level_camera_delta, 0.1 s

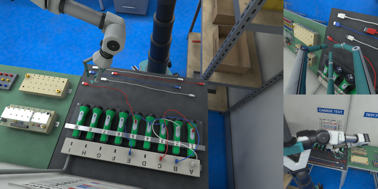R -253 704 420, -53 85 -6, 79 47 -39, 24, tips 0 -18 200, 17 9 200, -16 9 200. Base. Camera 1594, 0 91 42, 100 0 0

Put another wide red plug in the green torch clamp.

R496501502501498502499t500500500i500499500m501499500 B500500500
